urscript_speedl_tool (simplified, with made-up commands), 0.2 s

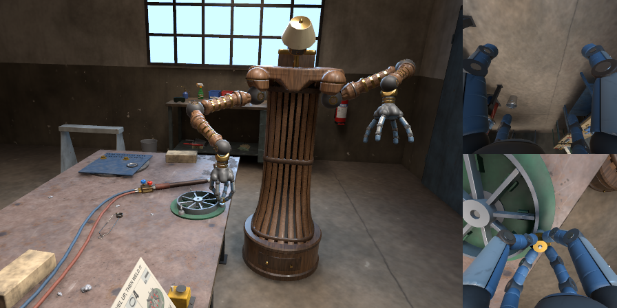R -31 758 1573, 1 100 0, 92 -1 -39, 24, tips 0 -20 178, 23 -4 179, 4 24 179, -23 4 179. L 794 409 1556, -2 95 -32, 75 23 63, 195, tips 0 110 179, 110 0 179, 0 -110 179, -110 0 179. Base. Camera 1571, 1 31 95, 100 -3 0

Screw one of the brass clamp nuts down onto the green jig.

right: speedl(in_tool([0.000, 0.000, 0.000, 0.04, -0.02, 1.78]), a=5)
right: rq_move(244)
right: set_thumb([0.000, 0.000, 0.000])
right: set_index([0.000, 0.000, 0.000])
right: set_middle([0.000, 0.000, 0.000])
right: set_ring([0.000, 0.000, 0.000])
left: speedl(in_tool([0.000, 0.000, 0.000, 0.00, 0.00, 0.00]), a=5)
left: rq_move(0)
left: set_thumb([0.000, 0.000, 0.000])
left: set_index([0.000, 0.000, 0.000])
left: set_middle([0.000, 0.000, 0.000])
left: set_ring([0.000, 0.000, 0.000])
set_base([0.000, 0.000, 0.00])
